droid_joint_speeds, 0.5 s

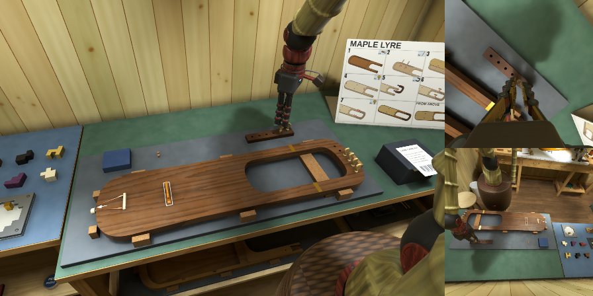R joints 4 21 30 86 0 42 -53, 627 -43 88, 0 0 -100, 75 -66 0, 13. Torso joints 257. Camera -37 298 622, 72 -14 -68, -19 -98 0

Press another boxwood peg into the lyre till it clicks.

[0.00, 0.05, 0.02, -0.02, 0.00, -0.05, -0.03, 0.90, 0.000]
